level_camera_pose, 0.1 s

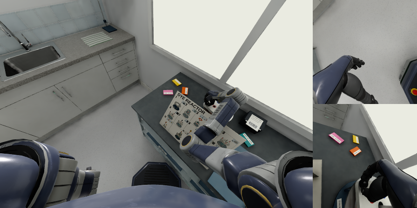R 345 592 418, 0 100 0, -4 0 100, 15, tips 7 32 123, 21 62 125, 6 63 125, -9 41 61, -21 40 55. L -466 977 -58, 43 81 -40, 71 -57 -41, 96, tips 15 12 123, 21 -106 124, 4 -106 125, -13 -107 122, -28 -104 102. Base. Camera 1571, 0 82 57, 100 0 0
R586648355500600500496500600015t500500500i500500500m500500500r500500500l500500500 L383744235543581460571443459096t500500500i500500500m500500500r500500500l500500500 B500500500

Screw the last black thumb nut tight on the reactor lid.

R586648354500600500515500599000t516538481i499480492m499480490r499500497l500500498 L384744235
